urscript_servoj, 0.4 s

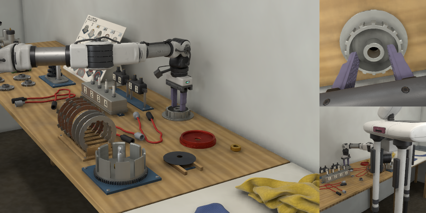R joints 17 92 -97 52 96 -85 16, 911 106 42, 0 0 -100, -32 95 0, 47. Torso joints 653. Base. Camera 418 -1586 648, 23 92 -33, 97 -24 1
servoj([0.2903, 1.6033, -1.7005, 0.9028, 1.6757, -1.4852, 0.2857])
rq_move(146)
set_torso([0.653])
set_base([0.000, 0.000, 0.0000])

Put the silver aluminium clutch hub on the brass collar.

servoj([0.2905, 1.5757, -1.6997, 0.8990, 1.6619, -1.4651, 0.2828])
rq_move(201)
